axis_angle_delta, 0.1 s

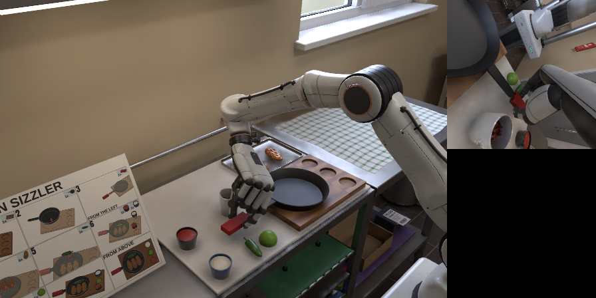R 577 128 68, -1 51 -86, -100 -1 0, 15, tips 20 41 176, 22 91 178, 10 64 88, -15 61 79, -31 59 72. Base. Camera -54 759 798, 64 -58 -50, -67 -75 0

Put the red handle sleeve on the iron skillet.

position: 0.0 -0.7 0.0; rotation: 0.63 -0.78 -0.02 0.9; gripper: 0.0; thumb: 0.1 1.1 -0.3; index: 0.1 -1.1 -0.3; middle: 0.0 0.0 0.0; ring: 0.0 0.1 0.0; little: 0.1 0.0 0.0
base: 0.0 0.0 0.0
